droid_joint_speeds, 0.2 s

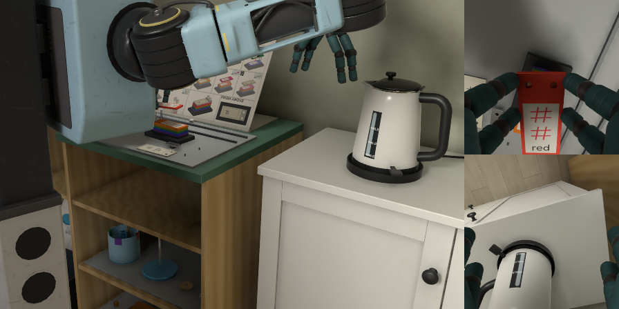R joints 110 36 -95 86 -74 98 141, 508 -160 261, 0 0 -100, 0 100 0, 112, tips 19 -66 131, 19 66 131, -19 66 131, -19 -66 131. L joints 103 80 -109 118 -90 85 69, 399 335 104, -2 0 -100, 87 50 -2, 36, tips 19 25 130, 19 -27 131, -19 -27 131, -19 26 131. Torso joints 661. Base. Camera -339 -850 463, 62 71 -35, 76 -65 2

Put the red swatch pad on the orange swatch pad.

[0.00, 0.00, 0.00, 0.00, 0.00, 0.00, 0.00, 0.00, 0.000, 0.000, 0.000, 0.000, 0.000, 0.000, 0.000, 0.000, 0.000, 0.000, 0.000, 0.000, -0.04, -0.19, 0.00, -0.01, -0.05, -0.09, -0.61, 0.81, 0.000, 0.000, 0.000, 0.000, 0.000, 0.000, 0.000, 0.000, 0.000, 0.000, 0.000, 0.000, 0.000, 0.000, 0.000, 0.00]
